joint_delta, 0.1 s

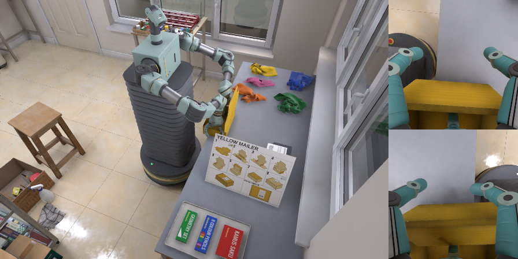R joints 80 20 -114 99 105 -102 -32, 442 -147 790, 0 -33 -95, -86 49 -17, 110, tips 0 -55 147, 34 20 146, -81 47 140. L joints 65 20 -93 97 110 -130 -18, 432 139 788, -3 37 -93, 82 55 19, 106, tips 0 62 147, 53 -31 147, -53 -30 144. Torso joints 385. Base. Camera 752 -1171 2036, -27 61 -75, 93 37 -3

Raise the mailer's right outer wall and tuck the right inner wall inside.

R499491489490505490505484t500501500i499499500m511494506 L500494490490502494504499t500500500i501500500m501501503 B500500500
